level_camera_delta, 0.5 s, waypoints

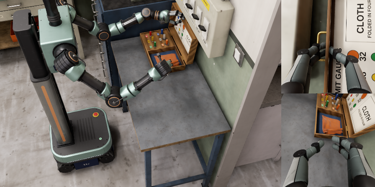R 97 1306 1327, 6 67 74, 91 -34 23, 20, tips 0 -19 146, 12 18 146, -12 18 147. L 232 1218 1663, 96 1 -27, -1 100 0, 2, tips 0 9 145, 12 -11 147, -12 -10 146. Base. Camera 2267, -2 76 65, 100 3 0

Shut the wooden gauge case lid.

R500500500500500500500t500500499i500501500m500500500 L430499484502500492498t500481489i500516493m500515493 B500500500
